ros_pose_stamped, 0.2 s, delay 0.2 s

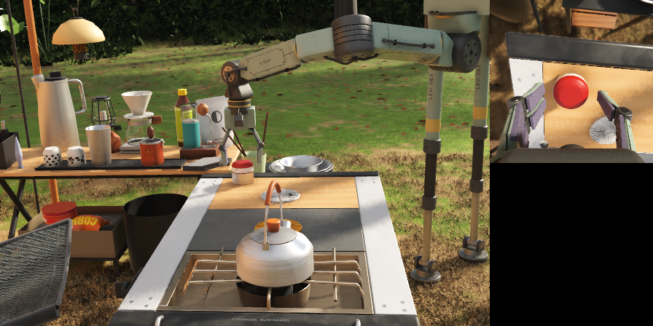R 671 -368 69, 0 0 -100, -76 65 0, 85. Camera 1705 1008 545, -58 -77 -27, -79 61 -5
pose: {position: {x: 0.6710, y: -0.3684, z: 0.0689}, orientation: {x: -0.420, y: 0.908, z: 0.002, w: 0.001}}
gripper: {position: 0.0850}

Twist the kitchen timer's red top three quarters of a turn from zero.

pose: {position: {x: 0.6707, y: -0.3691, z: 0.0549}, orientation: {x: -0.419, y: 0.908, z: 0.001, w: 0.002}}
